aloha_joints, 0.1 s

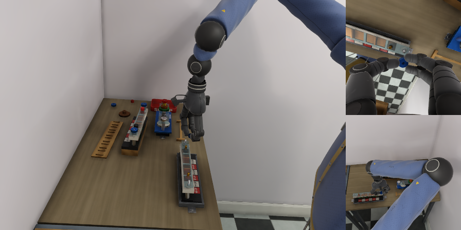R joints 124 26 -124 127 -58 14 -127, 589 -85 102, -1 -1 -100, 69 -72 0, 12, tips 0 -20 159, 15 12 161, -15 16 160. Torso joints 592. Base. Camera 265 726 611, 40 -80 -45, -87 -48 8
[2.164, 0.448, -2.168, 2.223, -1.020, 0.244, -2.224, 0.08, 0.000, -0.020, 0.159, 0.015, 0.012, 0.161, -0.015, 0.016, 0.160, 0.592, 0.000, 0.000, 0.000]

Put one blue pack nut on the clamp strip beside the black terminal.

[2.164, 0.448, -2.168, 2.223, -1.020, 0.245, -2.223, 0.00, 0.000, -0.015, 0.157, 0.015, 0.007, 0.158, -0.015, 0.009, 0.157, 0.592, 0.000, 0.000, 0.000]
